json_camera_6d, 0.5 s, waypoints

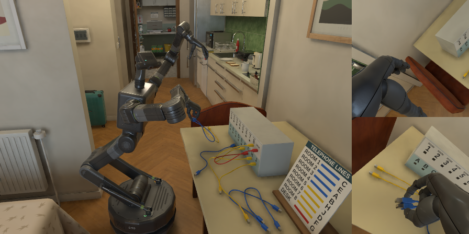R 113 11 1502, 1 88 48, 99 -8 13, 6, tips 11 33 123, 24 63 125, 6 45 63, -10 43 56, -22 42 51. L 155 -414 1657, 2 92 40, -99 -5 14, 96, tips 15 12 123, 21 -106 124, 4 -106 125, -13 -107 122, -28 -104 102. Base. Camera 1557, -2 -92 -40
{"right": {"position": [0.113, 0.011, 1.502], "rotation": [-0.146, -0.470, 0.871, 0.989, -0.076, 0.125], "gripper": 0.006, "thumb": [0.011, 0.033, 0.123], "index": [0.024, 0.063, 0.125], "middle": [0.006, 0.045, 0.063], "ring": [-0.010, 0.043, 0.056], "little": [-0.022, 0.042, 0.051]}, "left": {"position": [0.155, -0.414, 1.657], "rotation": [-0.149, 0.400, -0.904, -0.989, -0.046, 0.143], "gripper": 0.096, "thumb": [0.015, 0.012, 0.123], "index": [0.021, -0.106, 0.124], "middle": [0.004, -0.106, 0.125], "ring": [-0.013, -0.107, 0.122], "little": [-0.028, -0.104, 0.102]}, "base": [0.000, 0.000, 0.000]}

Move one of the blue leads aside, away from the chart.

{"right": {"position": [0.106, 0.065, 1.615], "rotation": [-0.146, -0.472, 0.869, 0.989, -0.073, 0.126], "gripper": 0.000, "thumb": [0.021, 0.058, 0.113], "index": [0.019, 0.040, 0.114], "middle": [0.006, 0.045, 0.063], "ring": [-0.011, 0.043, 0.056], "little": [-0.021, 0.041, 0.051]}, "left": {"position": [0.155, -0.414, 1.657], "rotation": [-0.149, 0.400, -0.904, -0.989, -0.045, 0.144], "gripper": 0.096, "thumb": [0.015, 0.012, 0.123], "index": [0.021, -0.106, 0.124], "middle": [0.004, -0.106, 0.125], "ring": [-0.013, -0.107, 0.122], "little": [-0.028, -0.104, 0.102]}, "base": [-0.001, 0.000, 0.000]}
